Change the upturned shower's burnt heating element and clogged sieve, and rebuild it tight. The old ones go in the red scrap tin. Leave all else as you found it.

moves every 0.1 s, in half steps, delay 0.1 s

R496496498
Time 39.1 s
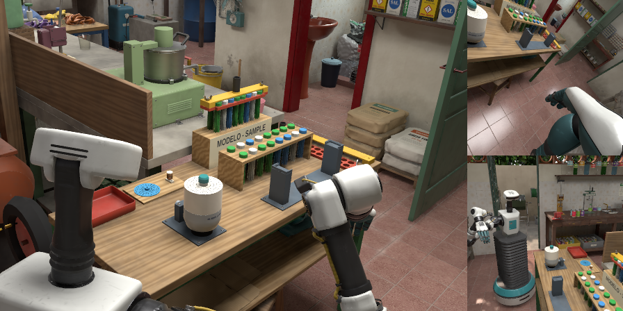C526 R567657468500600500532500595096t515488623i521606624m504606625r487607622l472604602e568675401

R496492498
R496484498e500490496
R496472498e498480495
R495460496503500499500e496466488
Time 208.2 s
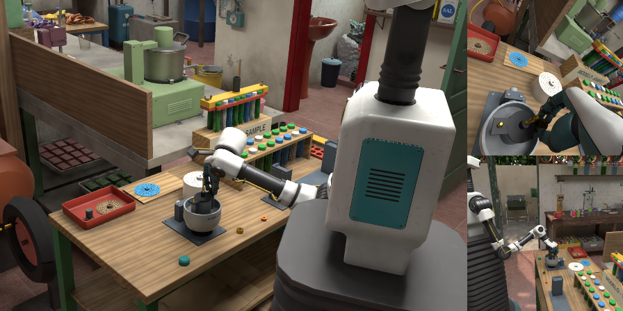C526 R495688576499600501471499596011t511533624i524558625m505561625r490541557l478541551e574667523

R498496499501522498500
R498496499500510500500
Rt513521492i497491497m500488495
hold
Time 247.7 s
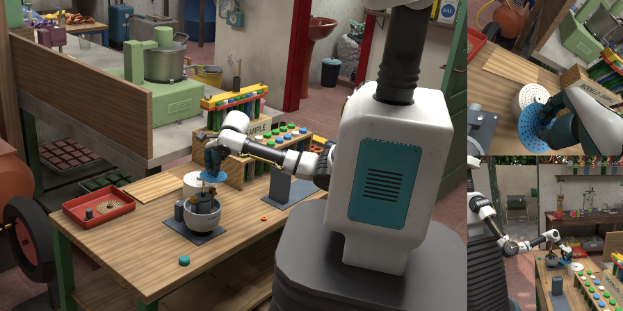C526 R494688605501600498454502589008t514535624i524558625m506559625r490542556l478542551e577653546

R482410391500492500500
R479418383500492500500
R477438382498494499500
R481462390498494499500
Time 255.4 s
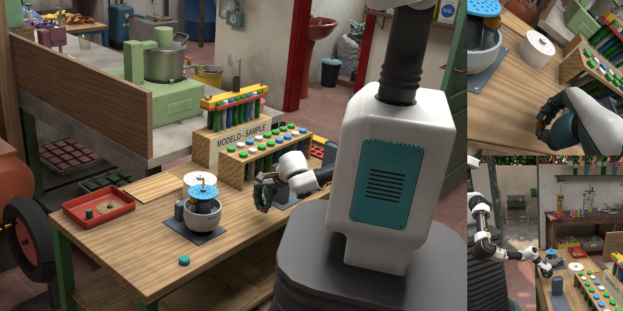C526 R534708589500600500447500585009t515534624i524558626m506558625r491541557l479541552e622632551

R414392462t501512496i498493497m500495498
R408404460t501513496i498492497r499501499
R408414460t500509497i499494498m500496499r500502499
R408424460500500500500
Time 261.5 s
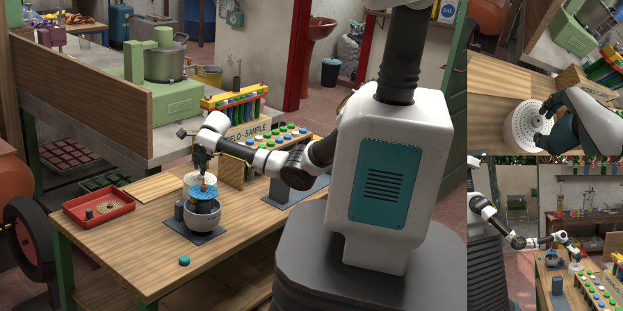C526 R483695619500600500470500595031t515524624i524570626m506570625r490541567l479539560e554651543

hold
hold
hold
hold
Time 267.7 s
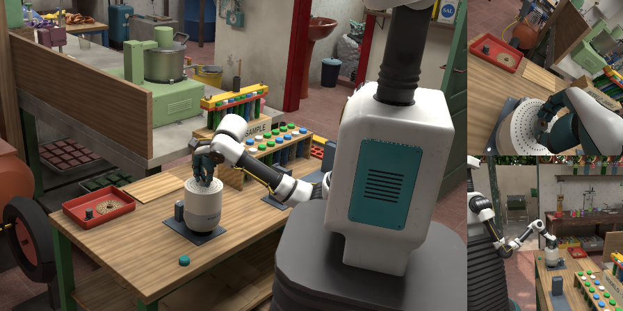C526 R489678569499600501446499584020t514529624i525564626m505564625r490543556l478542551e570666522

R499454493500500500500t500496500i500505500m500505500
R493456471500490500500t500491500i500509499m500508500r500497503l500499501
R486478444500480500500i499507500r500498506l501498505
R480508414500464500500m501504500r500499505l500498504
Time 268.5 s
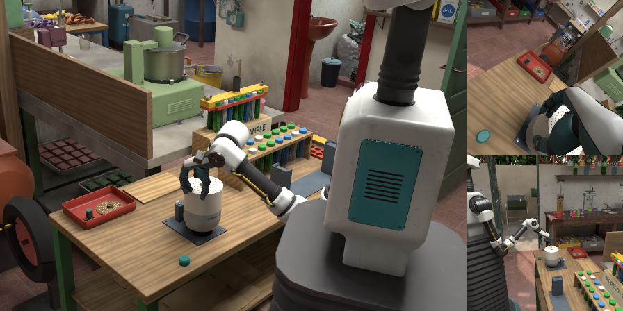C526 R483679547499600501419498558038t514520624i524574626m506573625r490540563l479540558e565670505

R481606421500426500500r500500502l500500501
R484616439499432502500r500500502
R490616457499440502500r500500502
R496602474497456501500
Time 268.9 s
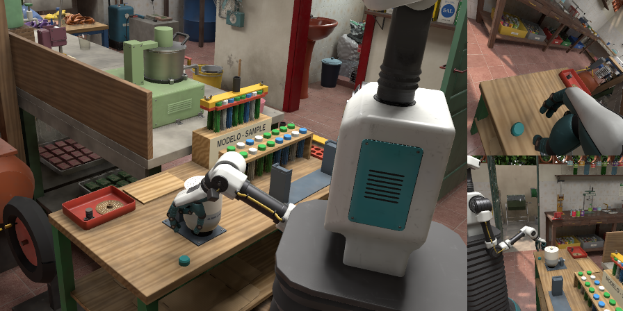C526 R479699533498600501401498515038t514520624i524574626m506573625r490540565l479539559e572672497

R499580487498470499500
R500544496500486500500
hold
R500500500
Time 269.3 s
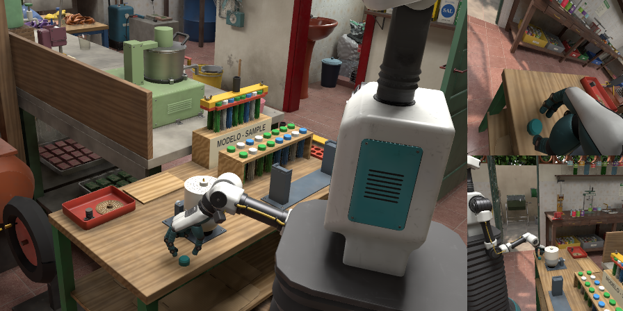C526 R479713530499600500400499496038t514520624i524574626m506573625r490540566l479539559e575672499

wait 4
R499498497
hold
hold
R498522499
R498542499t501504500i500494499m500495500
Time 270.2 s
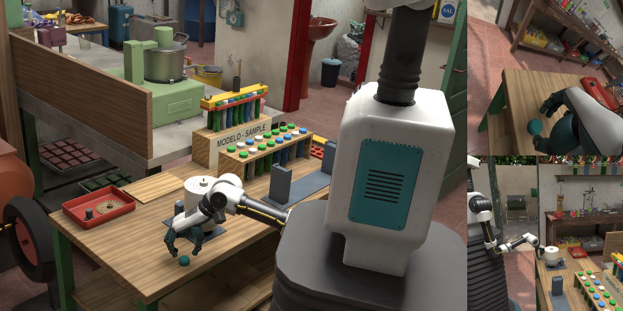C526 R479713530498600500400498497038t514520624i524574626m506573625r490540566l479539559e575672499

R499540497
R499516497i500495500m500495500
Rt500503500i500496500m500495500
Ri500496500m500495500
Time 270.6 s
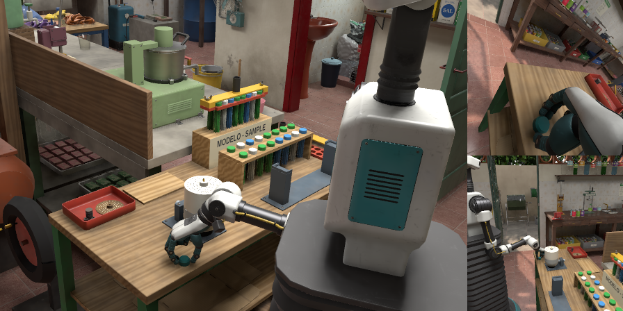C526 R479720530498600500400498497029t515524624i524568625m506568625r490540566l479539559e575672499

Rt500498500i500495500m500495500
Rt500502500i500499500m500499500
Rt501512498i499497499m500496498r500500498l500500498
R500484500500498500500t502521495i499494498m499494497r500500497
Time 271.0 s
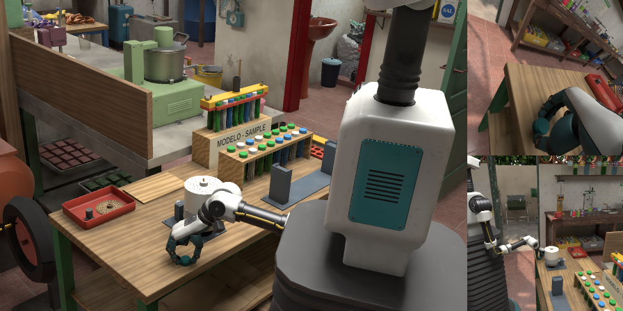C526 R479720530498600500400498497028t515522624i524564625m507565626r490540566l479539559e575672499

R500462500500496500500t502522494i499492497m499491496r500500497l501500497
R500428504500490500500i499489497m499489496r500500497
R501398509500484500500m500488496r500500497l501501498
R504376521500478500500t501519494r500500497l500500498
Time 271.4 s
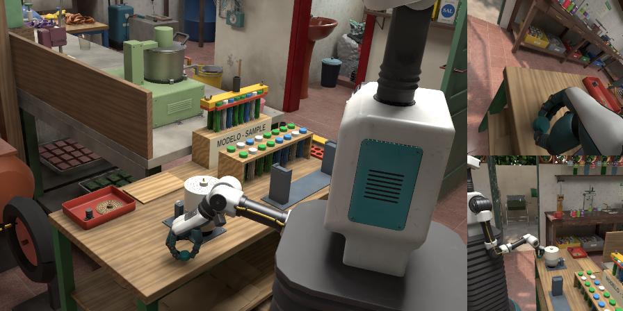C526 R479711531498600500400498492023t516527624i524564625m506565625r490540562l479539556e575671503

R508370534500472500500r500500497l500500498
R512374548498468499500
R516384565498464499500r500501497l500501498
R522398583498464499500
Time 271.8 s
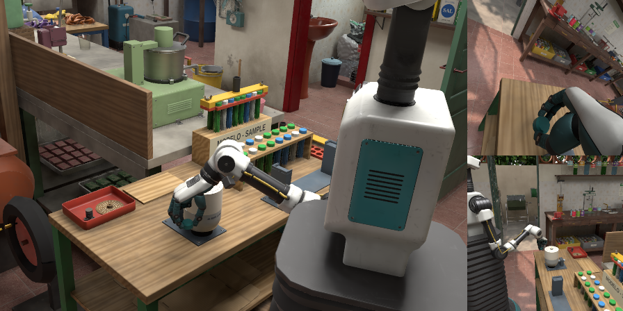C526 R480690537498600500403498477023t516527624i524564625m506565626r490540559l479540554e574668518

R526416595500468500500
R527434602498472499500r499501499l500501498
R527454607498476499500
R524476592498482499500
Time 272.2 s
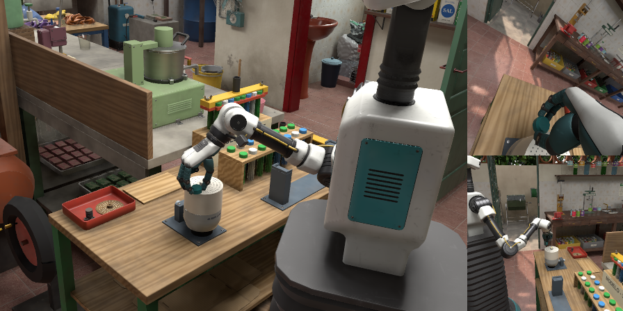C526 R485674555498600500411498455023t516527624i524564625m506565626r490541557l479541552e580649551

R518496566500488500500t500520494r500501499
R509508536
hold
hold
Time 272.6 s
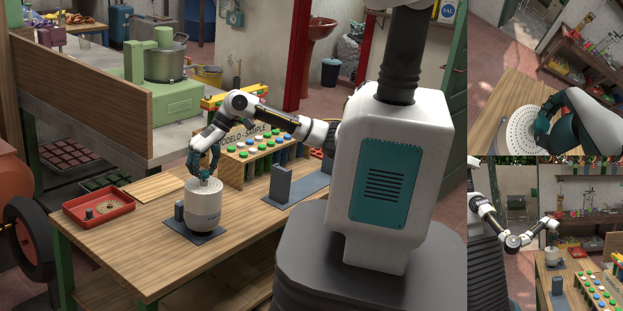C526 R489672570499600499415498447023t515527624i524564625m506565626r490542556l478541551e583638561

hold
R501498498
hold
R502498496
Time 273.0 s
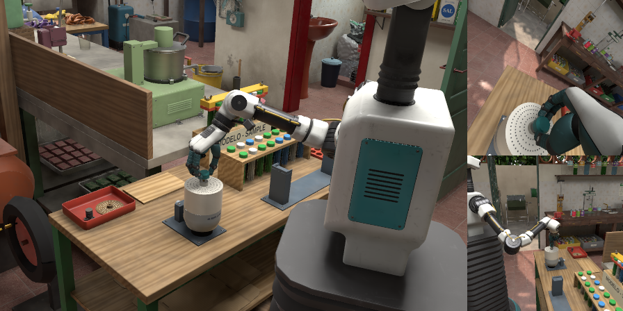C526 R489672570499600499415498447023t515527624i524564625m506565626r490542556l478541551e583638560

R500498494
R500500494
R500502496
R501504498
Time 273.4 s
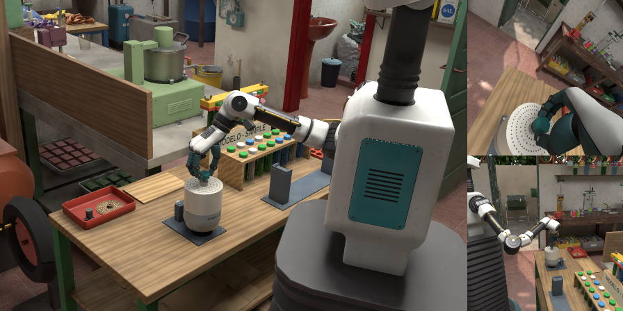C526 R489673569499600499415498447023t515527624i524564625m506565626r490542556l478541551e583638560

R501506498
R501506498
R501506498
R501496498
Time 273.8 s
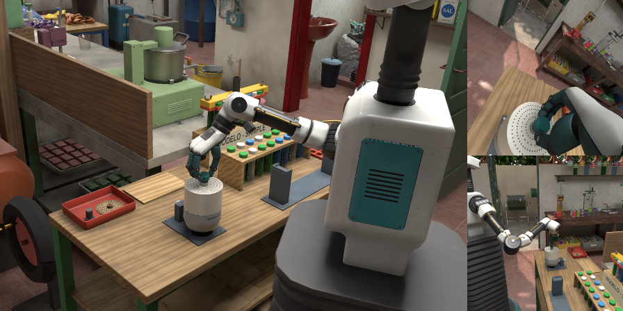C526 R489674569499600499415498447023t515527624i524564625m506565626r490542556l478541551e583639560

hold
hold
hold
Rt502520495m500488495r500501500
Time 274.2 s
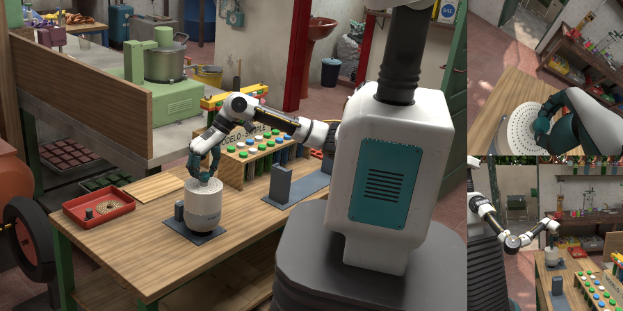C526 R489674570499600499415498447023t515527624i524564625m506565626r490542556l478541551e583639560

hold
hold
R501500498
R503500499
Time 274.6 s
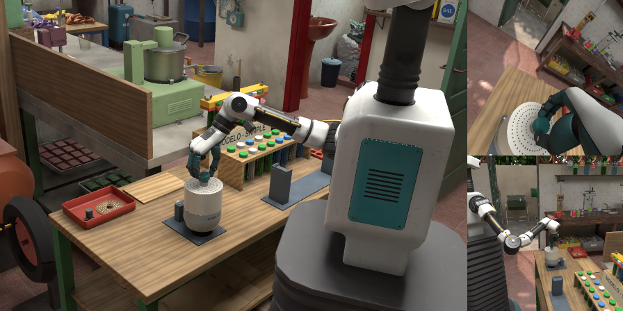C526 R489674569499600499415498447023t515526624i524564625m507565625r490543556l478541551e583639560

R500500500
hold
R496500498
R497500497
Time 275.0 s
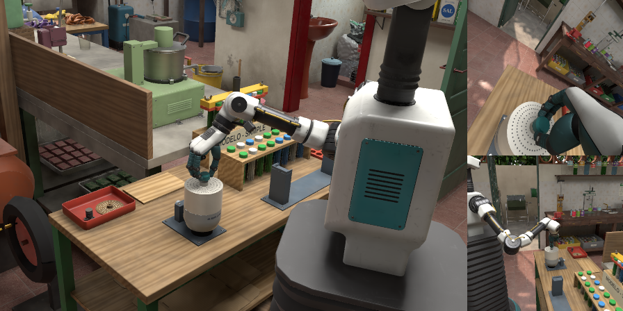C526 R489674570499600499415498447023t515526624i524564625m507565625r490543556l478541551e583639560

R498500495
R499500493
R500500494
R502500494
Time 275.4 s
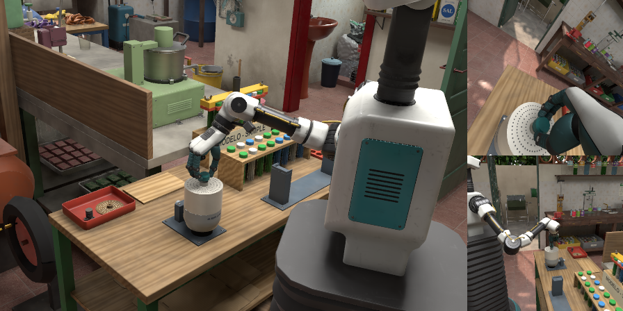C526 R489674569499600499415498447023t515526624i524563625m507564625r490543556l478541551e583639560

R503500497
R504500500
hold
R502500501
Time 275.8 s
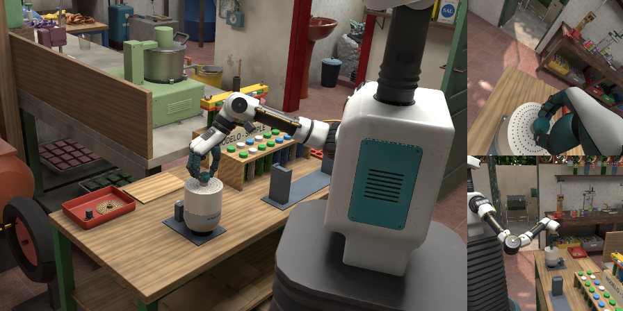C526 R489674569499600499415498447023t515526624i524563625m507565625r490543556l478541551e583639560

hold
R498500499
hold
R499500497
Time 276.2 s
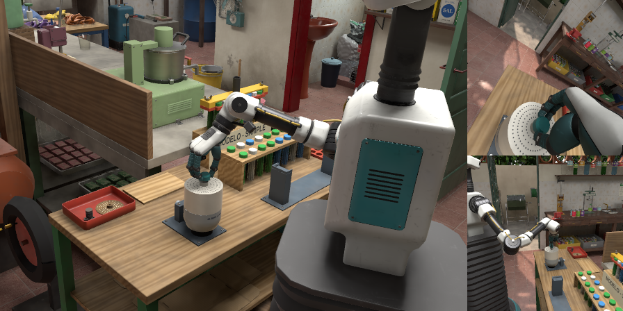C526 R489674569499600499415498447023t515526624i524563625m507564625r490543556l478541551e583638560

Rt502521494m499489496
hold
hold
R499502497
R499506497
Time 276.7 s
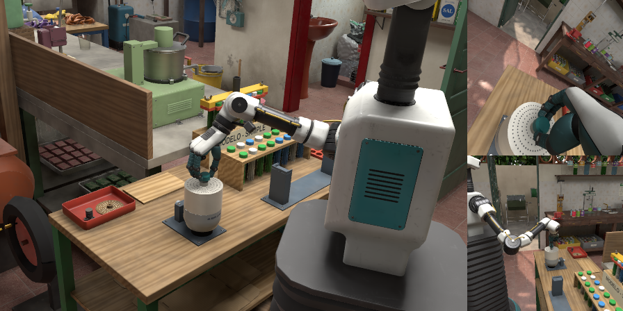C526 R489674569499600499415498447023t516526624i524563625m507564625r490543556l478541551e583639560

R499508497
hold
R498498499
hold
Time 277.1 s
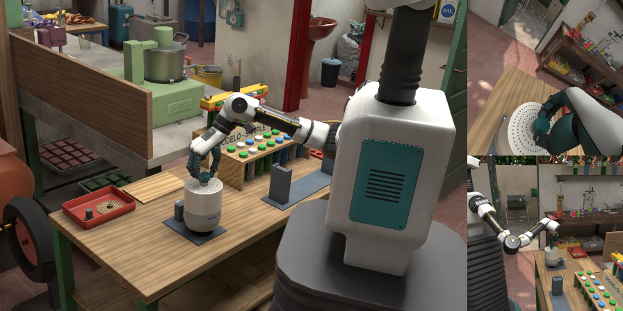C526 R489674569498600499415498447023t516526624i524563625m507564625r490543556l478541551e583639560

hold
hold
hold
hold
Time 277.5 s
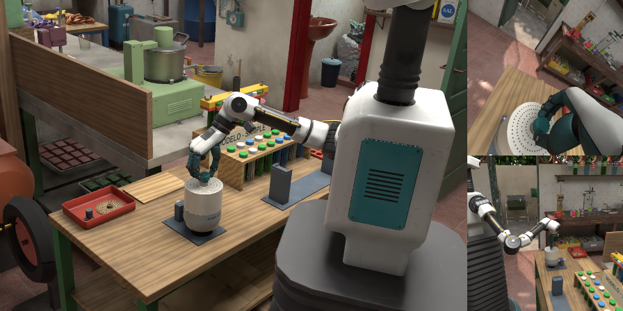C526 R489674569499600499415498447023t516526624i524563625m507564625r490543556l478541551e583639560

R501494498
R501490498
R501490498
R499492497
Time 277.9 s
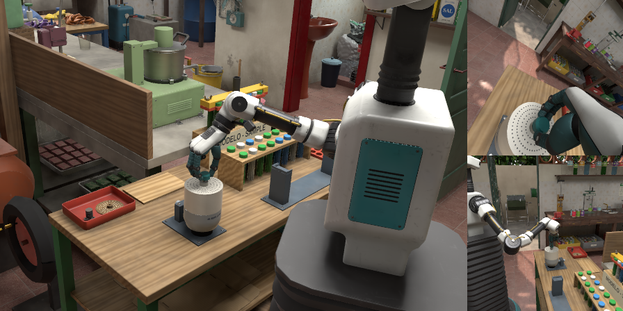C526 R489673569499600499415498447023t516526624i524563625m507564625r490543556l478541551e583638560

hold
hold
hold
R499498497
R499502497
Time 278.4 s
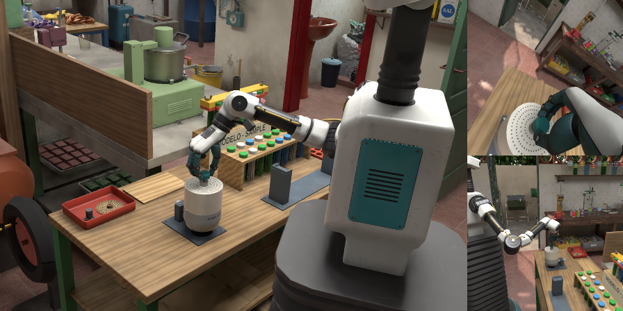C526 R489673569499600499415498447023t516526624i524563625m507564625r490543556l478541551e583638560

R499504497
R501506498
R501506498
R502506496
